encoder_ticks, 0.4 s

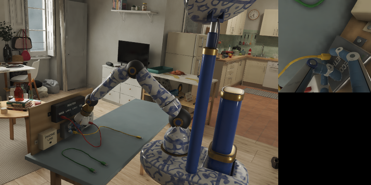R joints -8 43 -1 94 -2 17 12, 671 76 58, 44 4 -90, 90 -6 44, 33, tips 0 28 102, 20 11 146, -20 11 146. Torso joints 512. Base. Camera -215 1099 710, 41 -87 -27, -89 -44 8
1953,2536,2035,3113,2030,2245,2188,33,0,28,102,20,11,146,-20,11,146,512,0,0,2048

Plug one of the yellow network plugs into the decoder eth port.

1919,2518,2001,3175,2011,2178,2194,33,0,28,103,20,11,146,-20,11,146,512,0,0,2048
